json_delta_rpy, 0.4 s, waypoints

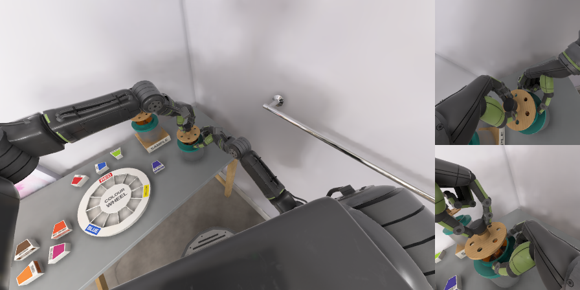R 512 -86 101, 33 76 -56, 93 -38 4, 40, tips 23 9 124, 19 85 126, 7 44 72, -10 40 64, -21 40 58. L 527 -53 182, 0 1 -100, -67 74 1, 23, tips 17 -26 125, 24 -64 126, 6 -64 125, -10 -41 57, -21 -40 52. Base. Camera 88 -27 608, 57 -21 -79, -34 -94 0

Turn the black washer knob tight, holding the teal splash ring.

{"right": {"position": {"x": -0.9, "y": 1.0, "z": -15.3}, "rotation": {"roll": -1.1, "pitch": 2.6, "yaw": -0.2}, "grip": 0.40, "thumb": {"thumb_x": -8.0, "thumb_y": 1.1, "thumb_z": 0.1}, "index": {"index_x": -4.0, "index_y": -0.4, "index_z": -0.1}, "middle": {"middle_x": 0.0, "middle_y": 0.0, "middle_z": 0.1}, "ring": {"ring_x": -0.1, "ring_y": 0.9, "ring_z": -0.8}, "little": {"little_x": 0.3, "little_y": 0.0, "little_z": 0.0}}, "left": {"position": {"x": 1.5, "y": 0.8, "z": -0.8}, "rotation": {"roll": -0.5, "pitch": 0.0, "yaw": -36.4}, "grip": 0.09, "thumb": {"thumb_x": -3.0, "thumb_y": -14.3, "thumb_z": -3.9}, "index": {"index_x": -1.7, "index_y": 8.3, "index_z": -2.1}, "middle": {"middle_x": -0.3, "middle_y": 6.5, "middle_z": -2.4}, "ring": {"ring_x": -0.2, "ring_y": -1.1, "ring_z": -1.1}, "little": {"little_x": 0.7, "little_y": 0.6, "little_z": 0.6}}, "base": {"forward": 0.3, "left": -0.4, "turn_left": 0.0}}
